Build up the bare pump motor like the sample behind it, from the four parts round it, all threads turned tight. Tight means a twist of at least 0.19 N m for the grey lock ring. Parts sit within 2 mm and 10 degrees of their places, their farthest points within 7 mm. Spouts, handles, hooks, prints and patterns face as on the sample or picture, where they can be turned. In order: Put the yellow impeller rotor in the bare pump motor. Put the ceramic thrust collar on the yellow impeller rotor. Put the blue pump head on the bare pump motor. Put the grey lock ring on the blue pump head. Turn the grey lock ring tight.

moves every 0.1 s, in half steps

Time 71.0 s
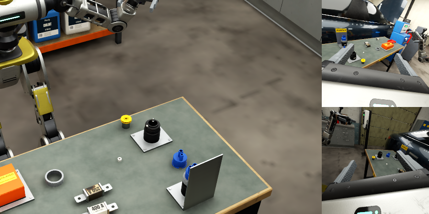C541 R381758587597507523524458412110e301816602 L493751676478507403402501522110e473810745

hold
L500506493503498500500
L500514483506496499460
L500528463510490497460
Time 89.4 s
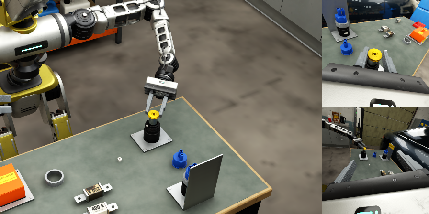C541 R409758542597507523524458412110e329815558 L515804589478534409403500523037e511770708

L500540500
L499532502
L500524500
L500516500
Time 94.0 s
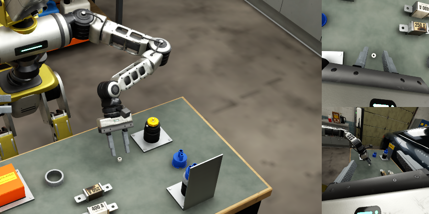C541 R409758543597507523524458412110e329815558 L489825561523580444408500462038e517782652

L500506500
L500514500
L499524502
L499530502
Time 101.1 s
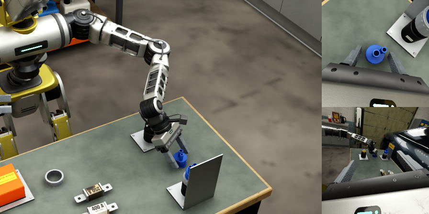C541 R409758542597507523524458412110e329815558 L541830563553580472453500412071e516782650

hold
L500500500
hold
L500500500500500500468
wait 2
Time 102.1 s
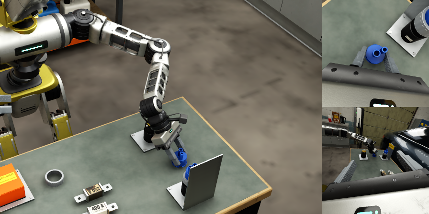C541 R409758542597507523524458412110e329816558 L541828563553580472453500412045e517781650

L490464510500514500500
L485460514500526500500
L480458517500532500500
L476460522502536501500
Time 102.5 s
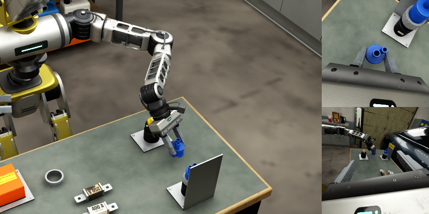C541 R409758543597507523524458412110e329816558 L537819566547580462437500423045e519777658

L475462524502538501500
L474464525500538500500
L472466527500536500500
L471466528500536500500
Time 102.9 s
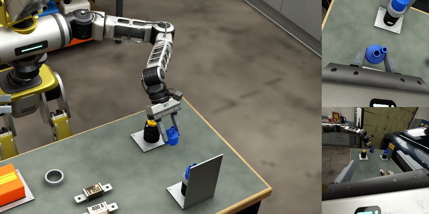C541 R409758542597507523524458412110e329816558 L531811572534580450417500444045e521774669

L470468530500538500500
L469470532499538502500
L471472533500536503500
L471472533502536501500
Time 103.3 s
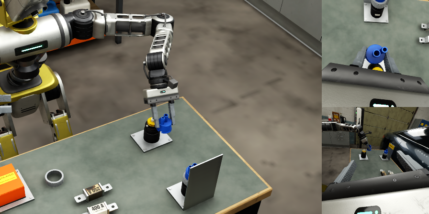C541 R409758543597507523524458412110e329816558 L525805579518580443405500469045e520772681

L468474533500538500500
L467476535500538500500
L469480534500534500500
L472486531500530500500
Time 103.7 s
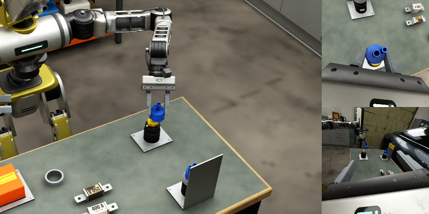C541 R409758543597507523524458412110e329816558 L518800587503580440400500495045e518771689

L479494522500524500500
L488502513500514500500
L496504505500506500500
hold
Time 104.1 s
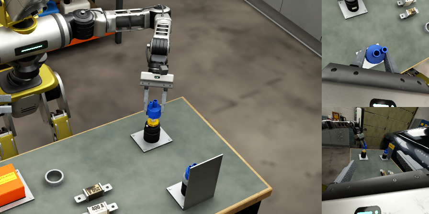C541 R409758543597507523524458412110e329816558 L515800589497580440400500505045e517771693

hold
hold
L500510500
L500520500
L500526500502500501500
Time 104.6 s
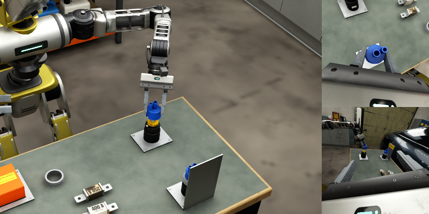C541 R409758542597507523524458412110e329816558 L515802589497580440400500505045e517771693

L500528500
L500528500
L500528500
L500524500
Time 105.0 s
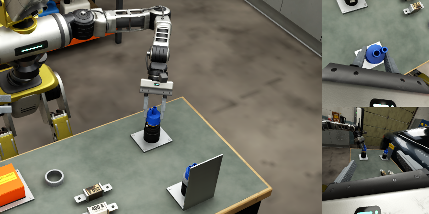C541 R409758543597507523524458412110e329816558 L515808589497580440400500505045e517772694

L500520500
L500514503
L500510500
L500506500
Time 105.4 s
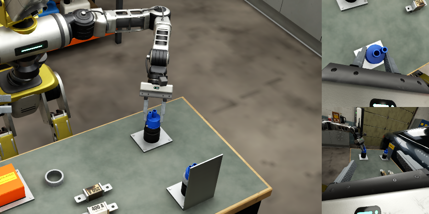C541 R409758543597507523524458412110e329816558 L515811589497580440400500505045e517773694

hold
hold
L500502500500500500517
hold
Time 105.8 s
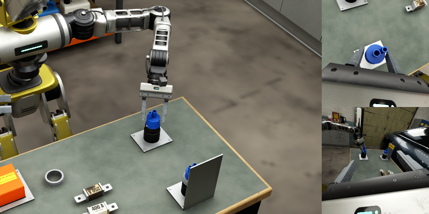C541 R409758543597507523524458412110e329816558 L515812589497580440400500505057e517773694

L500498500
L500494500502500501520
L498484499503498500500
L497472498
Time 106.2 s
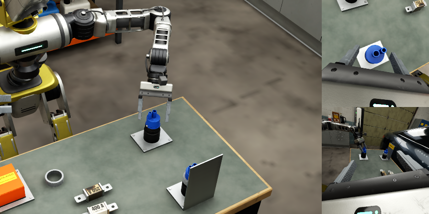C541 R409758542597507523524458412110e329816558 L515809589497581441400500504082e517773694

L490450493506494499500e507486480
L480434487510490500500e513480460
Re497500500 L460434473513488500500e515478434
L443446460517486500500
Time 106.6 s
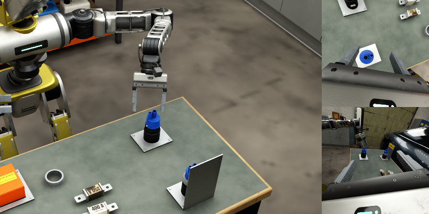C541 R409758543597507523524458412110e329815558 L509796585502585447400500497082e519769685

L430466450517484500500
L422486447517482500500
L419504445518482503500
L419514445518484503500
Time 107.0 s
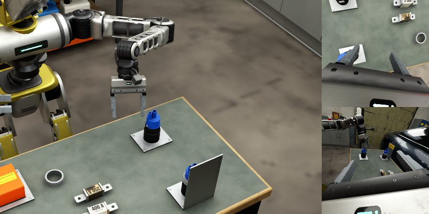C541 R409758543597507523524458412110e329815558 L492794573507591460401500484082e520765660

L421522446516484502500
L419528447515484504500e462486397
L419532447516484505500
L421536449516484505500
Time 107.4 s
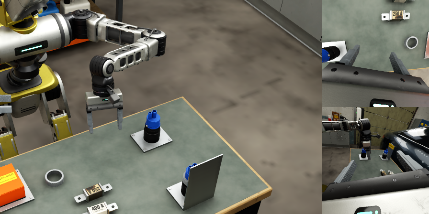C541 R409758543597507523524458412110e329815558 L474800561508596473404500472082e512762637

L423540450515484506500
L423542450515484506500
L423544450515484506500
L424546451515484506500
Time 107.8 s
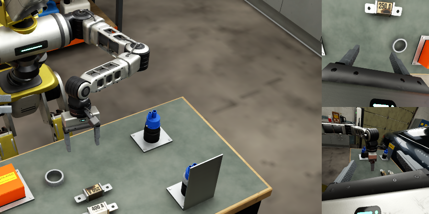C541 R409758542597507523524458412110e329815558 L457810550507599486408500460082e498764618

L426548452514484508500
L427548453512486507500
L432548457512486507500
L441544461510486507500
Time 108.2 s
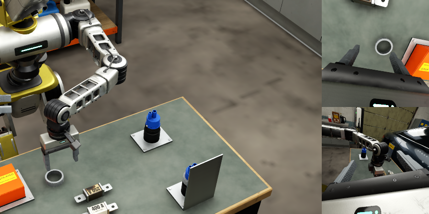C541 R409758542597507523524458412110e329815558 L442820540502600498414501449082e479769605

L460534473508490506500
L476522485
L490510493502498501500
L498504499
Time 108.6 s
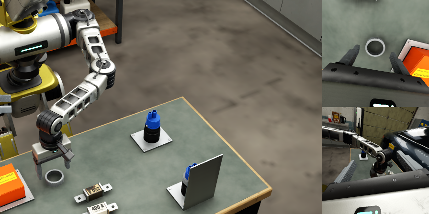C541 R409758543597507523524458412110e329815558 L437824537500600501416501446082e470772601

hold
hold
L501508498
L501516498497500500500
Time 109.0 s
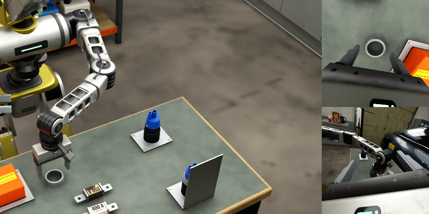C541 R409758543597507523524458412110e329815558 L437826537500600501416500446082e470772601

L501530498
L503536500
L500532500
L500520500
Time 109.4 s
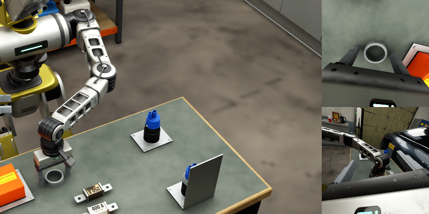C541 R409758542597507523524458412110e329815558 L438832537500600500416500446082e471776601

L500510500
hold
hold
hold
L500500500500500500469
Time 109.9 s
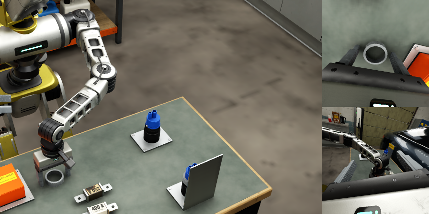C541 R409758543597507523524458412110e329815558 L438833537500600500416500446082e471776601

hold
hold
hold
L502494501
L503482502
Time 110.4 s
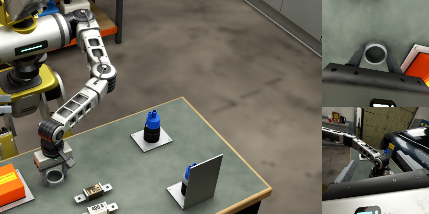C541 R409758542597507523524458412110e329815558 L438833537500600500416500446058e471776601

L516464509500494500490
L533448522500484500500
L552440534500476500500
L565442543500472500500
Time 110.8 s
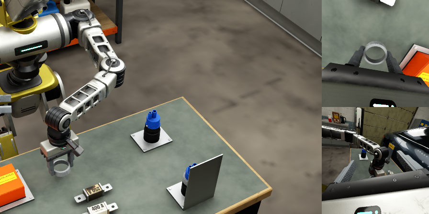C541 R409758542597507523524458412110e329815558 L444823542500600499422499438058e480771605

L572448551500470500500
L575452553502468501500
L578456553502468501500
L581460553501468498500
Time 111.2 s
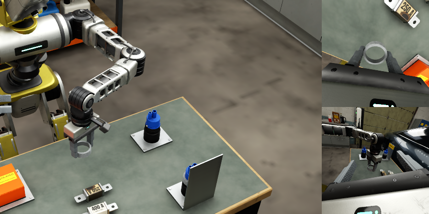C541 R409758543597507523524458412110e329815558 L459813552500600499436499423058e496767616

L581464555503468500500
L581466555502468501500
L583468557500470500500
L583470557501470498500
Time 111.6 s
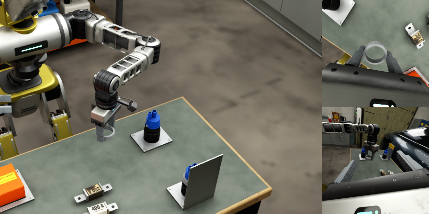C541 R409758542597507523524458412110e329815558 L479804565500600499460499409058e508764630

L583472557501468498500
L583474557500468500500e533476572
L583476557502468501500e527474570
L583476557502468501500e523486570
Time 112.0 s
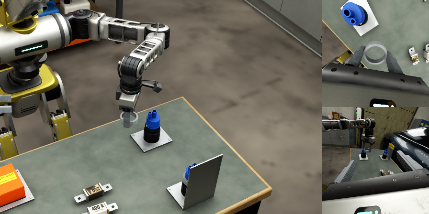C541 R409758543597507523524458412110e329815558 L497798578500600499483499401058e515760646

L581482555500470500500
L576488552500472500500
L562492541501478498500
L540500527501486498500
